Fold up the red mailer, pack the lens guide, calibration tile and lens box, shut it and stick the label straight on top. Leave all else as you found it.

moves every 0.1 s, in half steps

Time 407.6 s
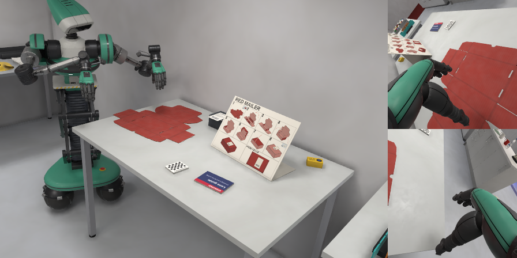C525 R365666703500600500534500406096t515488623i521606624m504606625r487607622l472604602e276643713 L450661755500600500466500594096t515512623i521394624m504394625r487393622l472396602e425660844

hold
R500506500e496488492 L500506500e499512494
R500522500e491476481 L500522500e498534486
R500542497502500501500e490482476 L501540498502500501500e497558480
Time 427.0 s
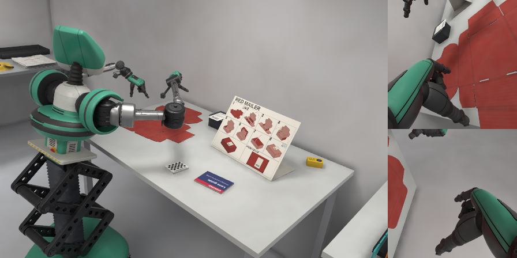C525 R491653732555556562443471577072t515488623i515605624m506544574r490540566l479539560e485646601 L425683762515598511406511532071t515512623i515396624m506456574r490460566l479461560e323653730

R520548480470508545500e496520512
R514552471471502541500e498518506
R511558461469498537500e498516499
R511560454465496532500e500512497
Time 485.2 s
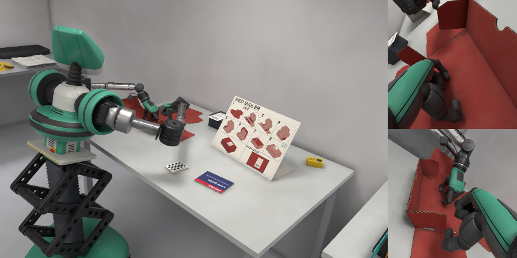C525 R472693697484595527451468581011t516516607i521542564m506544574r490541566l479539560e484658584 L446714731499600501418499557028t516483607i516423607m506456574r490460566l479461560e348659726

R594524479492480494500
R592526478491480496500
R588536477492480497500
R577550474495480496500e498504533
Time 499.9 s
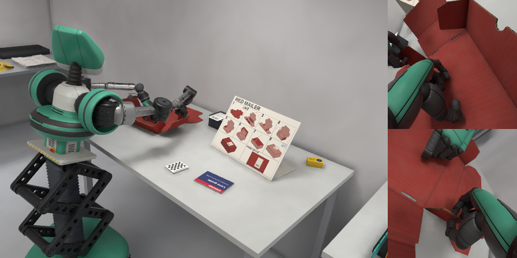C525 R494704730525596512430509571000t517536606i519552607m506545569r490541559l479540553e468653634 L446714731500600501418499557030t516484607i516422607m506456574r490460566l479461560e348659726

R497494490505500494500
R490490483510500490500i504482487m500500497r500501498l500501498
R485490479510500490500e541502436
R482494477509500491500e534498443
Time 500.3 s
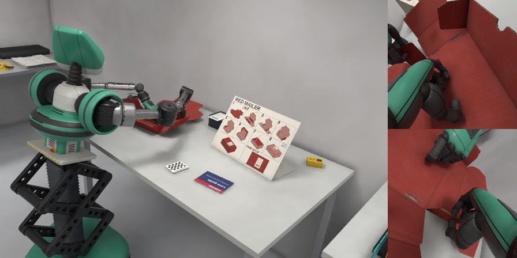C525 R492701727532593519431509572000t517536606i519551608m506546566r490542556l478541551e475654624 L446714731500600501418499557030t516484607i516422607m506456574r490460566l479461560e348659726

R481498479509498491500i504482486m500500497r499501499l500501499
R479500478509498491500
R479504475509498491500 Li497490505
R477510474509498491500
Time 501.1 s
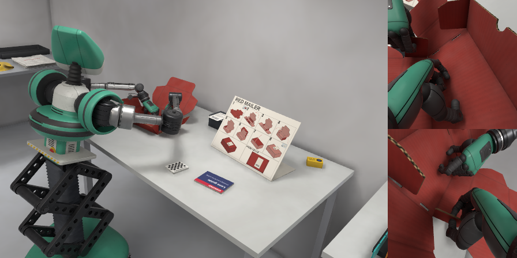C525 R484699718545583534431509572000t516536606i520551607m506546564r489543556l478542551e483655605 L446714730500600501418499558030t515484607i516422607m506456574r490460566l479461560e348659726

R485538477507498490500
R486544478507500490500
R490550480506500492500t504519487i503484488m500499499e504510471
R495548487505500494500 Lt502502500
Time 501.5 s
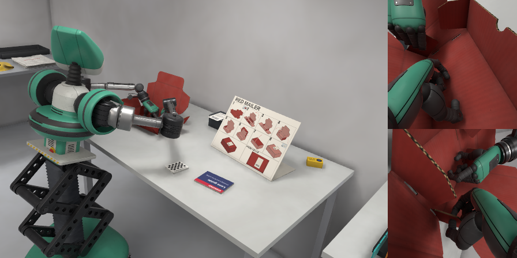C525 R480703714550576540430508571000t517536605i520550605m506545563r489543556l478542551e484657598 L446714730500600501418499557030t515484607i516422607m506456574r490460566l479461560e348659726

L496540505
hold
hold
L495520504
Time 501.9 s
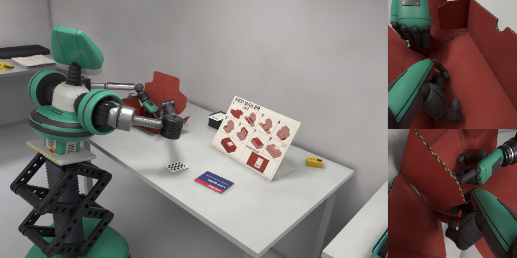C525 R479704713551575541430508571000t517536605i520550605m506545562r489543556l478542551e484657596 L446714730500600501418499557030t516484607i516422607m506456574r490460566l479461560e348659726

L495496504
L496458502499500504500t500501500
L497420500t499499500i498496501
L497398498498500499500i501506497e490452510
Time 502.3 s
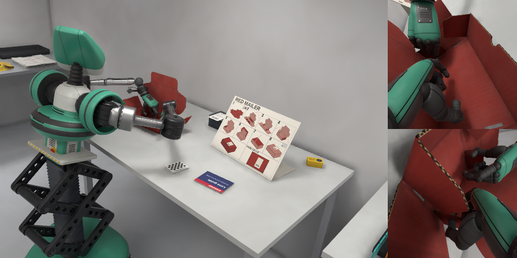C525 R481705714551576540431509572000t517536606i520550605m506545562r489543556l478542551e484658596 L444703731498600501418498557035t516484607i514414612m506456574r490460566l479461560e346656727

L490402490498498499500i501508496
L480420473500490493500i502507496
L470442456502482484500
L465456443504476478500
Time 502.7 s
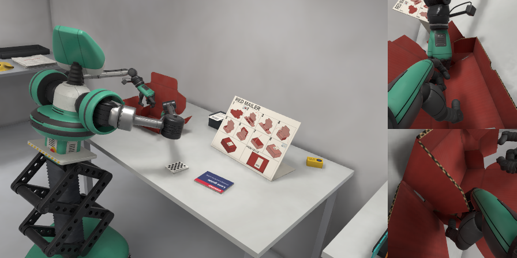C525 R481705714551576541431509572000t517536606i520550605m506545562r489543556l478542551e484657596 L440687724507600502413505549030t516484607i516422608m506456574r490460566l479461560e337649730

L463462439504476478500
L470470446501480481500e430486501
L479480460501486486500
L490492480
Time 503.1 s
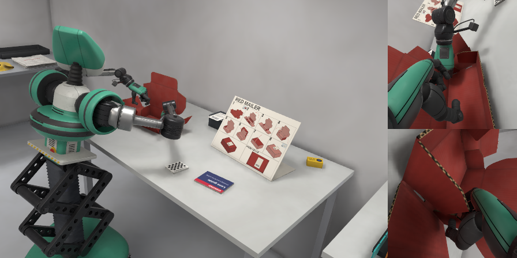C525 R481705714551576541431509572000t517536606i520550605m506545562r489543556l478542551e484657596 L434681714519598506409516537030t516484607i516422607m506456574r490460566l479461560e321646731

L497500493
L503502500500500500500
L502502501
hold
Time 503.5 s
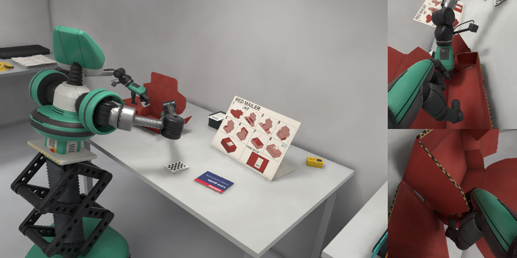C525 R481705714551576541431509572000t517536606i520550605m506545562r489543556l478542551e484657596 L434681714519598506409516537030t516484607i516422607m506456574r490460566l479461560e320646731

hold
Lt501501503i500497505m500500504
Lt502508512i501488514m499495522
Lt500518516i504479516m498472544
Lt497524511i505479510m499449543
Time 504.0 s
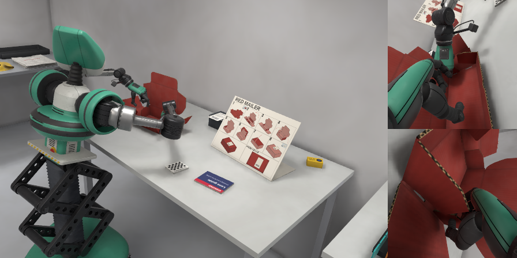C525 R481705714551576541431509572000t517536606i520550605m506545562r489543556l478542551e484657596 L434681714519598506409516537049t518493619i517408622m505451600r490460566l479461560e320646731

Lt499518504i505490503m500446525
Lt500510500i504497500m502464506
Lt500504499i503497499m502484500
hold
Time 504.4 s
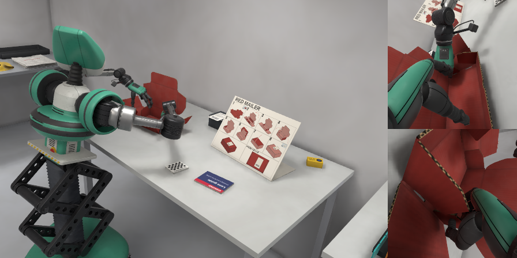C525 R481705714551576541431509572000t517536606i520550605m506545562r489543556l478542551e484657596 L434681714519598506409516537096t516511623i523396625m506396625r490460566l479461560e320646731

hold
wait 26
R501512498t502519488i503484488
R502508501
R503506502
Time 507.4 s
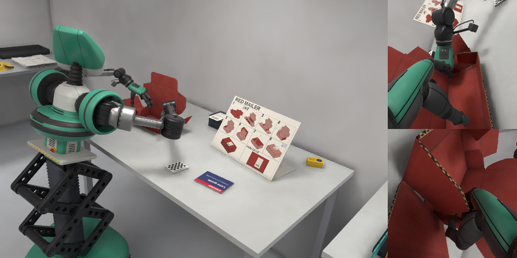C525 R481705714551576540431509571000t517536606i520550605m506545562r489543556l478542551e484657597 L434681714519598506409516537096t516512623i524394624m507394625r490460566l479461560e320646731

R503504502
R503504502
hold
hold
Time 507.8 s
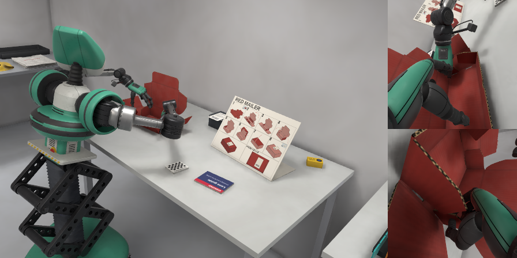C525 R481705714551576540431509571000t517536606i520550606m506545562r489543556l478542551e484657597 L434681714519598506409516537096t516512623i524394624m507394625r490460566l479461560e320646731

hold
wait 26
R503504500
R503502502
R503500502
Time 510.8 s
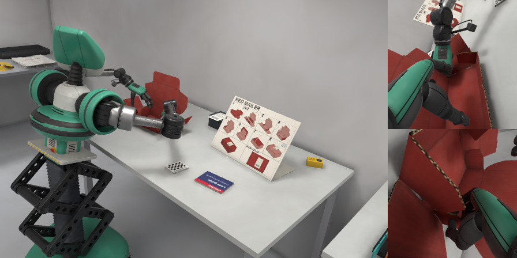C525 R481705715551576540431509572000t517536606i520550606m506545562r489543556l478542551e484657597 L434681714519598506409516537096t516512623i524394624m507394625r490460566l479461560e320646731

hold
hold
hold
Rt503519489i504483487
hold
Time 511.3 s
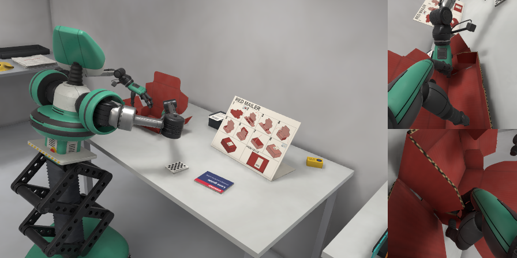C525 R482704715551576540431509572000t517536606i520550606m506545562r489543556l478542551e484657597 L434681714519598506409516537096t516512623i524394624m507394625r490460566l479461560e320646731

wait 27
Rt502519489i504483485
hold
hold
hold
hold
hold
hold
hold
hold
hold
Rt502517491i504484487 L501504488500500497500t499490501i500508501m500504500
Rt502513494i503487490 L500506476501498496500t499484501i500514501m500510500
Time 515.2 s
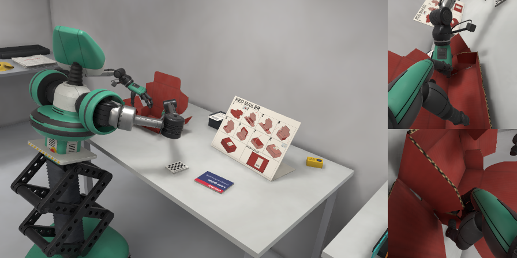C525 R482704715551576540431509572000t517536606i520550606m506545562r489543556l478542551e484657597 L434681713520598506409516537096t515510623i524396624m507395625r490460566l479461560e320647731

Rt501511495i502489491 L501512461503496492500t500483501i500515501m500512500
Rt501509496i502490492 L501514451504496488500t500485500i500513500m500512500
Rt501508497i502491493 L500514446502496487500t500487500i500513500m500512500
Rt501507497i502492494 L501514444502496487500t500488500i500512500m500512500
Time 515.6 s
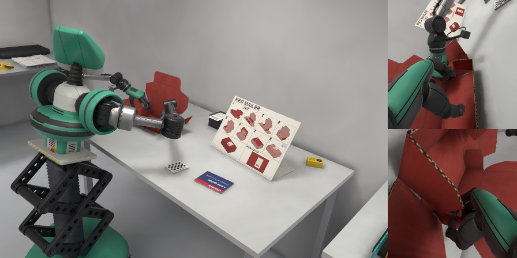C525 R482704715551576540431509572000t517535606i520550606m506545562r489543556l478542551e484657597 L434684704527596509409523535061t515489624i524416625m507411625r490460566l479461560e318648730

Rt500506498i501493495 L501516444502496487500t500496500i500505500m500512500
L501516444503496485500t500498500i500505500m500511500
Rt501506498 L500518448504498488500t500498500i500504500m500505500
Rt501505498i501494496 L499520453503498490500m500503500
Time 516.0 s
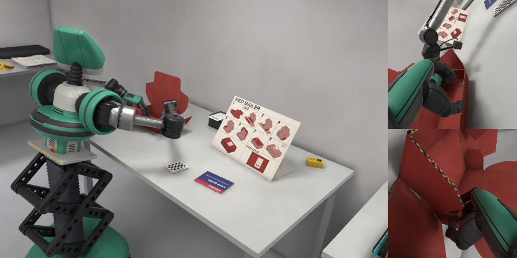C525 R482704715551576540431509572000t517535607i520550606m506545562r489543556l478542551e484657597 L434687692536593511411531533044t515483624i524424625m506424625r490460566l479461560e318653730

L501530468501498491500t500499500i500501500
L500540483t500495500i499503500m500504500r500500498l500500499e499524494
L499548494t500500501i500501500m500501500r499500500l500499500e498520496
L498550499t500495500i500503500m500502500r500500499l500500499
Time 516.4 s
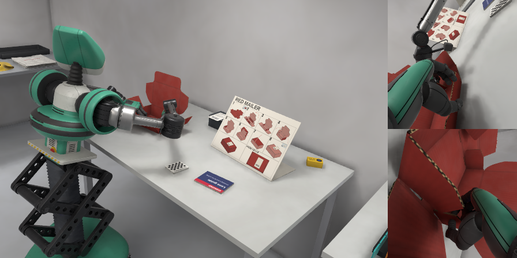C525 R482704715551576540431509572000t516535607i520550606m506545562r489543556l478542551e484657597 L434695688540591512412534533038t515480624i523427625m506427625r490460565l479461559e318658729

L502546501t500501500i500499500m500499500r500500501l500500501
L507536507
Ri501495496 L513520517
L516502522
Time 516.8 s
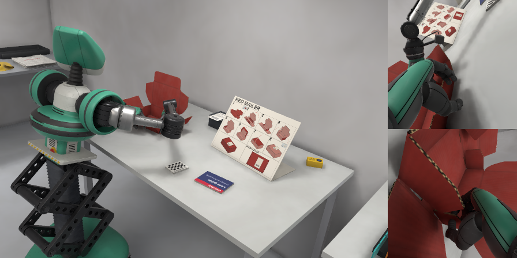C525 R482704715551576540431509572000t517535607i520550606m506545562r489543556l478542551e484657597 L435702689539591512412534533039t515480624i524426625m506426625r490460566l478461560e319662728

L520496524
L519494521
L518496520
L515496521
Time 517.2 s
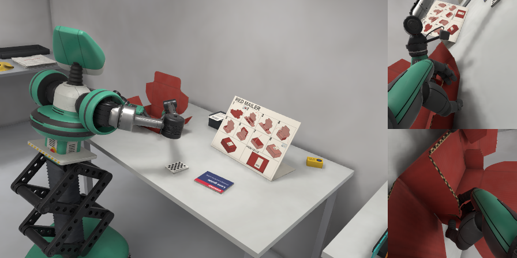C525 R482704715551576540431509572000t517535607i521550605m506545562r489543556l478542551e484657597 L440701694540591512412534533040t515481624i524426625m507426625r490460566l478461560e321660729

R498506499506500495500 L514496518
R498506499514500488500 L513496517
R498506499517498483500 L511496513m499499500
R497506500519498484500 L509498509
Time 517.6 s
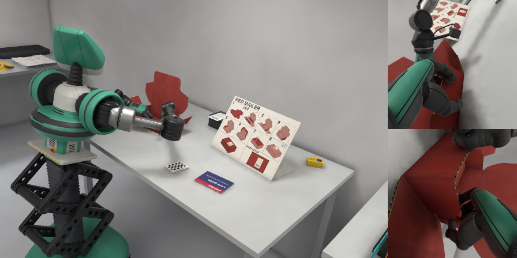C525 R482704715557569546431508572000t516535607i521549605m506545562r489543556l478542551e484659594 L442700697539591512412534533040t515481624i524426625m506426625r490460566l478461560e323659729

R497506500519500484500
R497504500519500484500 L500500503
R498502499519500484500
R497502498518500486500 Lm500500501
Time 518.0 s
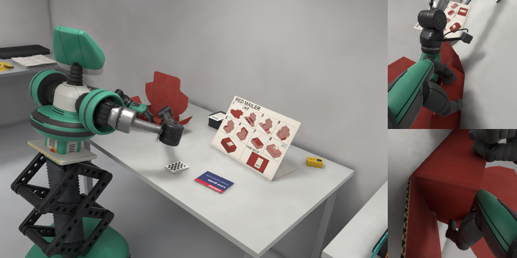C525 R482704715563555554432506573000t516534607i521549605m506545562r489543556l478542551e483664590 L443700697539591512412534533040t515481624i524426625m506425625r490460566l478461560e323659729

R497504500511500491500
R497502500
Rt502507497i500496499
hold
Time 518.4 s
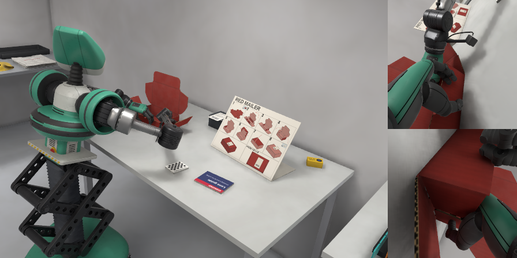C525 R482704715566550557432505573000t516534607i521549605m506545562r489543556l478542551e482666589 L443700698540591512412534533041t515481624i524426625m506425626r490460566l478461560e323659729

Lm501501499
R500504500502500497500
R500504500505500494500 L502500501
hold
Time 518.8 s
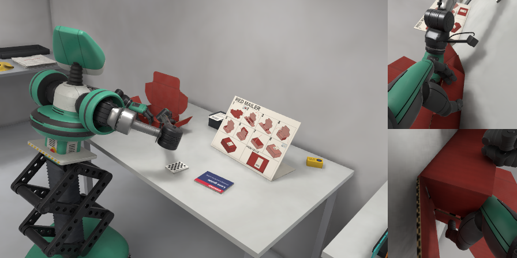C525 R482704715567548557432506574000t516534608i522549605m506545562r489543556l478542551e482667589 L443700698539591512412534533040t515481624i524426625m507426625r490460566l478461560e323659729

hold
Lm499500500
hold
L500500500
R499504502504500498500 Lm499499500
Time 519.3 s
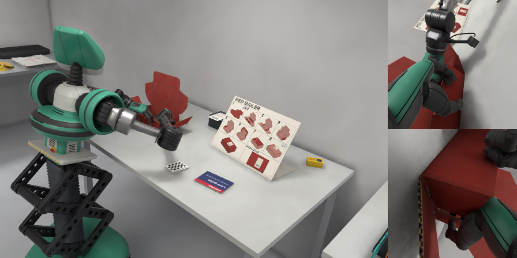C525 R482704715567547558433506574000t516534608i522549605m506545562r489543556l478542551e482667588 L443700697539591512412534533040t515481624i524426625m506426625r490460566l478461560e323659729

R499504502506500495500t503508496
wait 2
Lm500500501
hold
R500502500 L500498500
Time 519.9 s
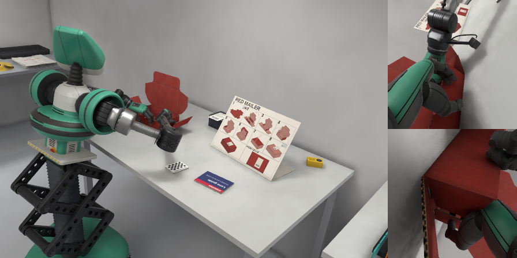C525 R482704715568544559433505574000t517534608i522549605m506545562r489543556l478542551e481669588 L443700697539591512412534533040t515481624i524426625m506425626r490460566l478461560e323659729

L496494495
L490486493500498500500
L481472496498496503500
L472456505497492508500m500500499e482466504
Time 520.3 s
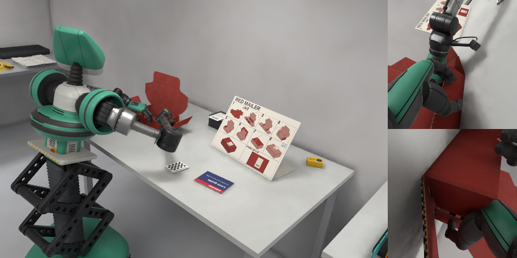C525 R482704715568544559433505574000t517534608i522549605m506545562r489543556l478542551e481669588 L440697697539591512411533531040t515481624i524426625m506426626r490460566l478461560e321658729

L463440530494486515500
L456432555492480521500
L453430569491478523500
L452434574491478523500
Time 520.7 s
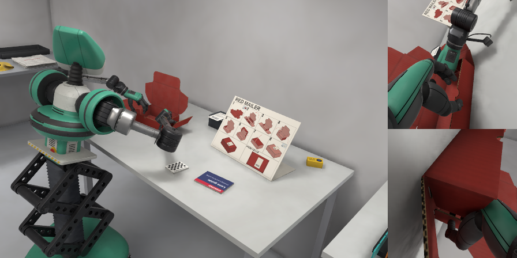C525 R482703715568544559433505574000t517534608i522549605m506545562r489543556l478542551e481669588 L431684706525596512404523518040t515481624i524426625m506426625r490460566l478461560e315647730

L449448581488476521500
L443464590486474519500
Rt504508495 L441474593487474518500e463480490
L441476596488474516500e470480491
